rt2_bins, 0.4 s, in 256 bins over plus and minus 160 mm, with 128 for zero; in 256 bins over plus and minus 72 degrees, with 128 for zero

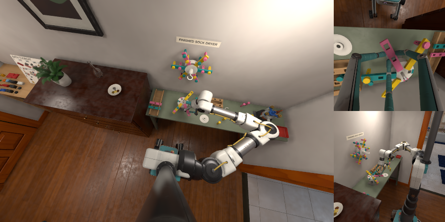R 459 -105 920, 3 22 -97, 46 86 21, 24, tips 0 -16 198, 20 13 200, -13 6 197. Base. Camera 62 4 1855, 35 8 -93, 21 -98 0

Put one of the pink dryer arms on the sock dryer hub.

0 128 128 128 128 128 128 241 128 125 129 131 129 129 126 130 129 128 128 128
